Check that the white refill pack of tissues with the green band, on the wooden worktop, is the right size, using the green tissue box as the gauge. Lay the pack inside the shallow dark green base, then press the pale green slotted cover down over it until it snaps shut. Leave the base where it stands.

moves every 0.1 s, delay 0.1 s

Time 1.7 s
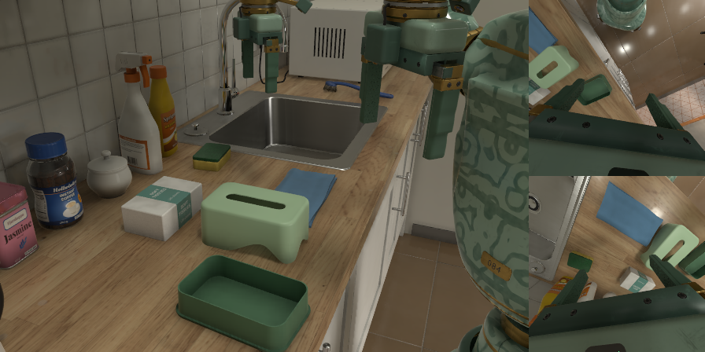C526 R498560476500600501538501407110e556492517 L537550377500600500537500407110e583504321

hold
R502504503499499502500e501508510 L503500496
R505511506497497504500e504521525 L507500491
R508520511495496507500e509533538 L511499486
R510528515493494510500e517545546 L513499481
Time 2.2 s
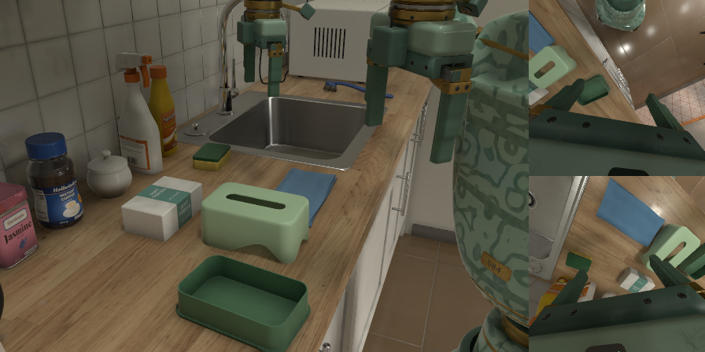C526 R499563478496600498540500408110e557497522 L539550374499600500537500407110e585504319

R510532515492492511500e520554545 L515499479
R508532512492491511500e521554537 L515499479
R501532505493489510500e513548525 L513499480
R489530493496487507500e492541510 L512500482
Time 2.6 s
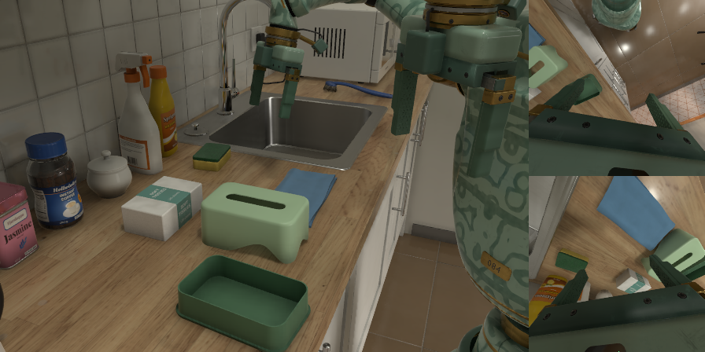C526 R502577484480597483552496415110e565519541 L545549365499600500537501407110e592505311

R481526486500486504500e474550501 L510501485
R481515486502490500500e464574494 L505500490
R482506489502494499500e461593481 L503499495
R483502489503495499500e463575471 L503499498
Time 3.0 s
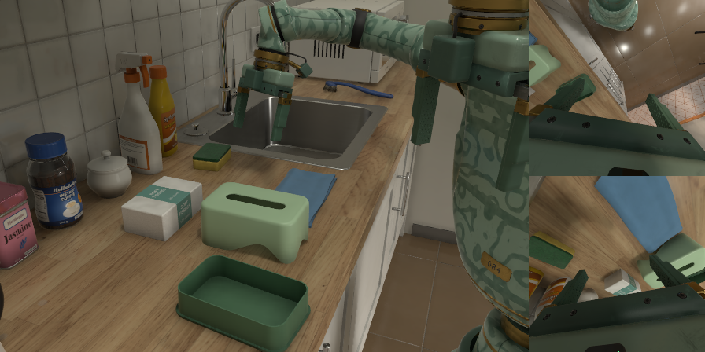C526 R495586478480596479566497425110e556543543 L549549359499600500537501407110e597506306

R484503488504495499500e469541471 L503500497
R478502481505493498500e466519468 L503500496
R469503474506490497500
R461503469507488496500
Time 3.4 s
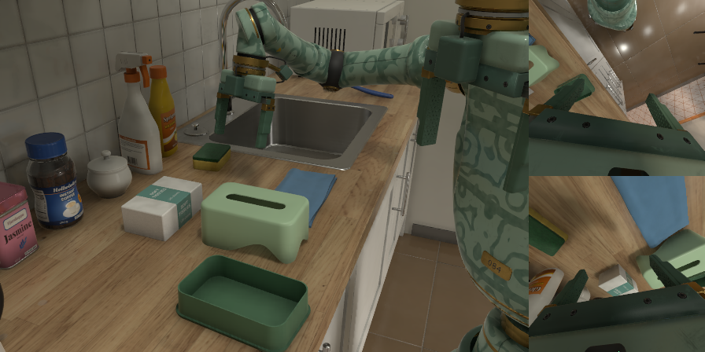C526 R486587471485597482574499432110e542565530 L550550358499600500537500407110e598506305

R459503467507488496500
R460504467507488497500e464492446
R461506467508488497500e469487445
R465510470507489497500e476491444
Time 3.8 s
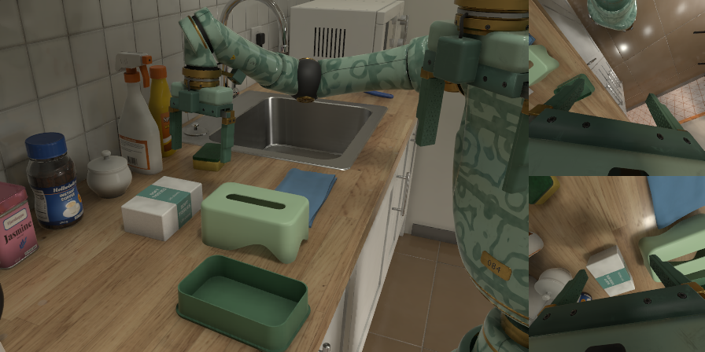C526 R468589457495599491585500448110e523565506 L550550358499600500537500407110e598506305

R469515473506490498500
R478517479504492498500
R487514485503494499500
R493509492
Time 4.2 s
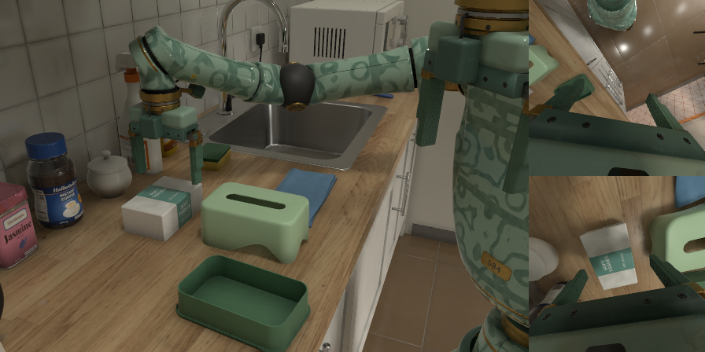C526 R456596445501600499592499460110e515563482 L550550358500600500537500407110e598506305

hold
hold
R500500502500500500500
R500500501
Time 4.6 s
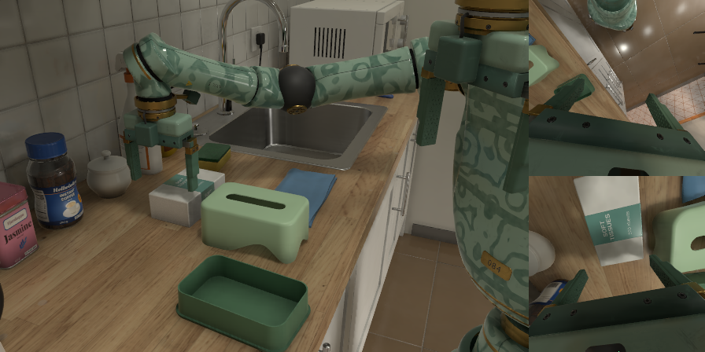C526 R455597444500600500592500462110e515563478 L550550358499600500537500407110e598506305

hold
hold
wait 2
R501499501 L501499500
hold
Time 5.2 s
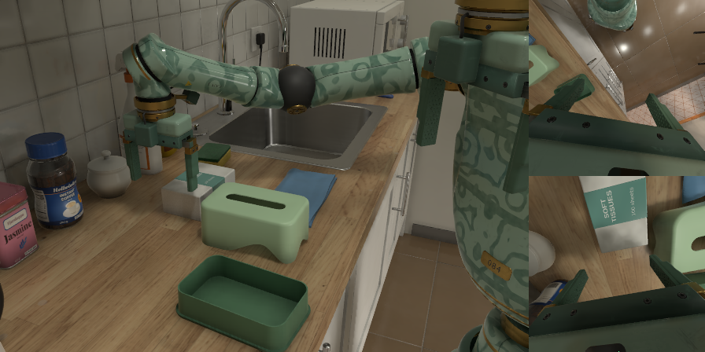C526 R454597444500600500592500462110e515563478 L550550358500600500537500407110e598506305

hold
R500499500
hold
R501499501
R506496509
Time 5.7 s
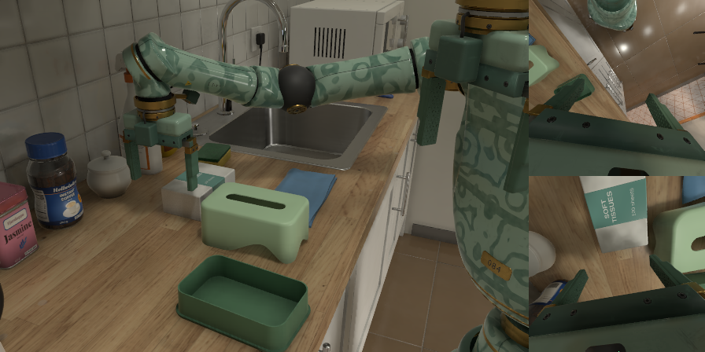C526 R454597444500600500592500462110e515563478 L550550358500600500537500407110e598506305

R513493518500501501500
R520490529500502501500e507496545
R526490536500502500500
R525498535500502499500
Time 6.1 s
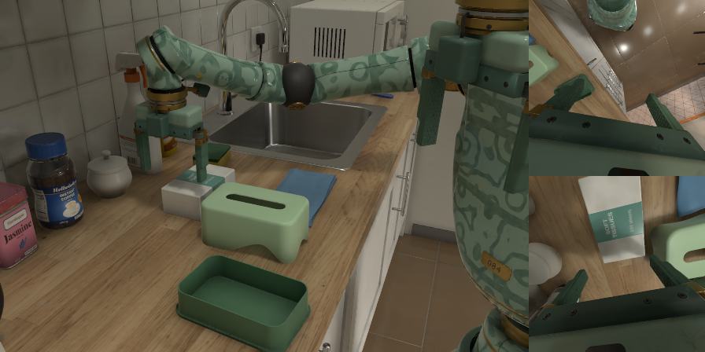C526 R459595452499600500592501460110e517563490 L550550358500600500537500407110e598506305

R521510529
R513520516
R505524506500501499492
R501522501
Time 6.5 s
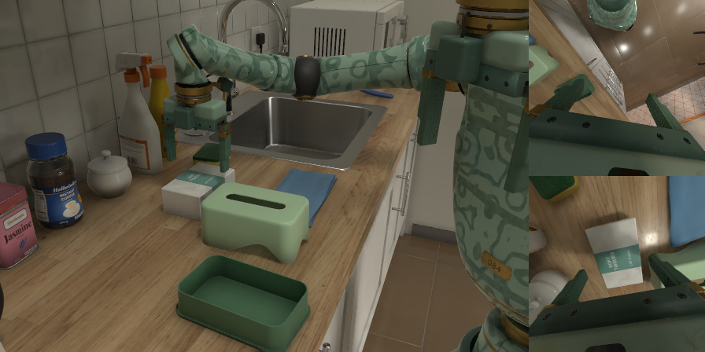C526 R468598463499600500591501459110e523565505 L550549358500600500537500407110e598506305

R500516500
R501508500
hold
hold
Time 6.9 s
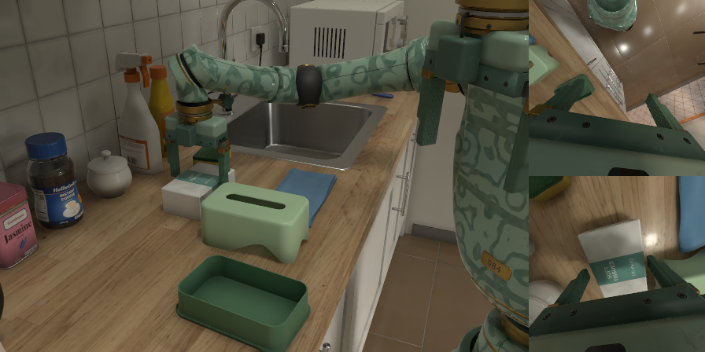C526 R468605463500600500591500458102e524569505 L550550358500600500537500407110e598506305

R501500501500500500476
hold
R500499500
hold
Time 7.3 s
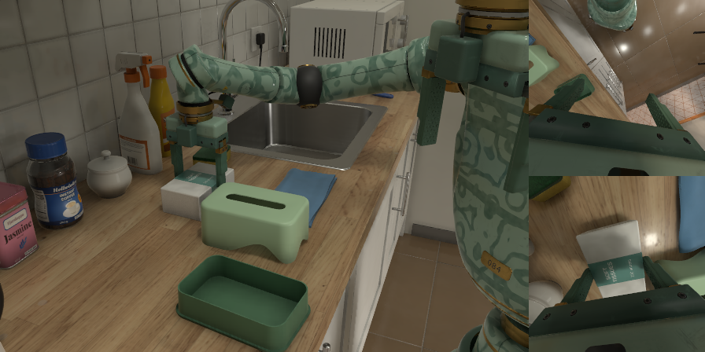C526 R468605464500600500591501458086e524569506 L550550358500600500537500407110e598506305

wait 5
R501500499
hold
hold
hold
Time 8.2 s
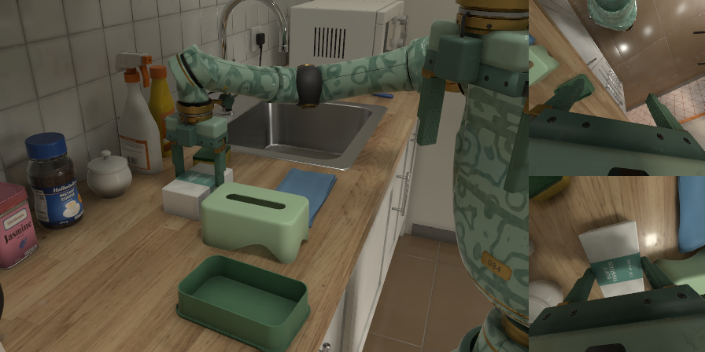C526 R468605463500600500591501458081e524569505 L550550358500600500537500407110e598506305

R500490500
R500479500
R500466500
R501458498500498500500
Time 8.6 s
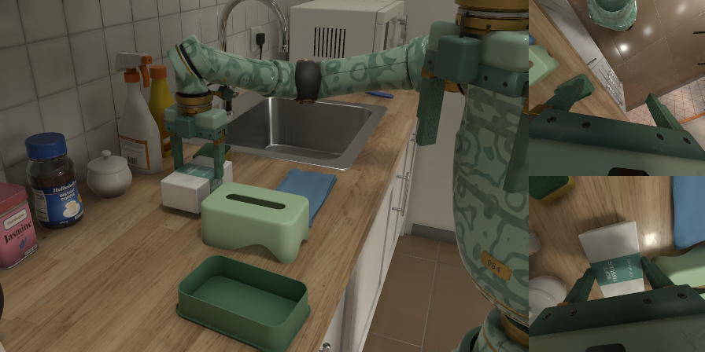C526 R468599463500600500591501458082e523566506 L550550358500600500537500407110e598506305

R505458487500492500500
R508463475500486500500e491468491
R511477465500481500500e492473488
R514490460499478500500
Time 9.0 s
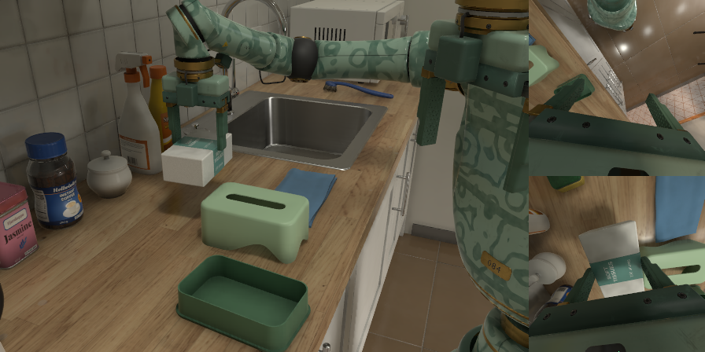C526 R470583456499600500596501472082e520554504 L550550358500600500537500407110e598506305

R515497457499477500500
R514500457500477500500
R514500457500477500500e492497474
R514499456500477500500
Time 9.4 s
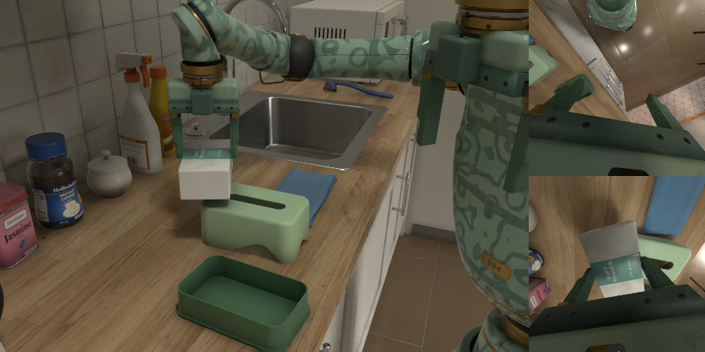C526 R476582437500600500600500507081e516551494 L550550358500600500537500407110e598506305

R514499457499477500500
R514499457499476500500
R514500457499476501500e496498467
R514500457499477501500
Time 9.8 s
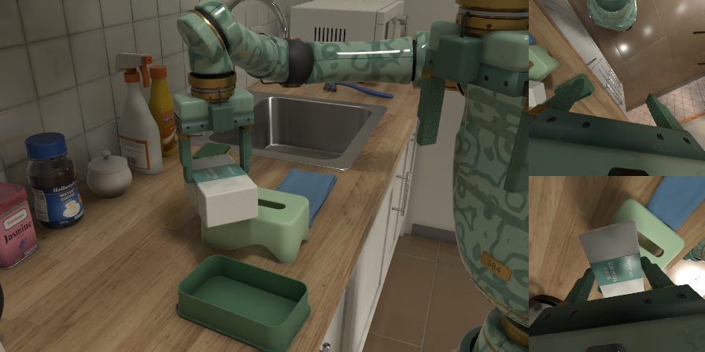C526 R482582418500600500591500542081e514551480 L550549358500600500537500407110e598506305

R515499457499477500500
R515499458500477500500
R515500457500477501500
R514502458499477501500e506502463
